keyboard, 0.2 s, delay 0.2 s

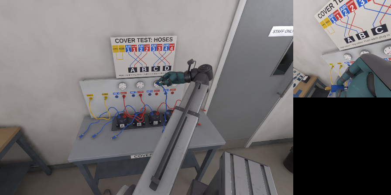R 71 344 625, -87 35 -35, -32 14 94, 0, tips 12 40 122, 19 60 122, 7 33 70, -7 29 63, -17 29 67. Base. Head -64 35. Camera 1696, 0 58 82, 100 0 0

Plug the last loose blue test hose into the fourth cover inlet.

-
